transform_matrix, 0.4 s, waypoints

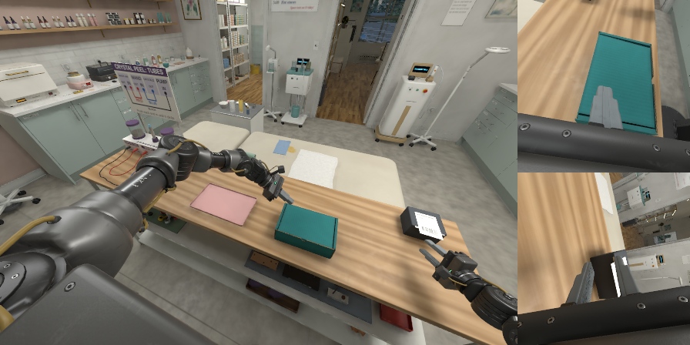R 665 -392 101, 86 37 -35, 38 -1 93, 31. L 649 114 139, 5 -79 -61, -100 -5 -3, 0. Base. Camera 128 33 735, 70 30 -65, 40 -92 0
right matrix: -0.337 0.378 0.862 0.665 0.930 -0.011 0.368 -0.392 0.148 0.926 -0.348 0.101; gripper: 0.031
left matrix: 0.007 -0.999 0.053 0.649 -0.614 -0.046 -0.788 0.114 0.789 -0.027 -0.613 0.139; gripper: 0.000
base: 0.000 0.000 0.000

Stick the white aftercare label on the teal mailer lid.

right matrix: -0.311 0.341 0.887 0.704 0.943 -0.004 0.332 -0.441 0.117 0.940 -0.321 0.095
left matrix: 0.006 -0.999 0.053 0.649 -0.612 -0.046 -0.789 0.114 0.791 -0.027 -0.612 0.139
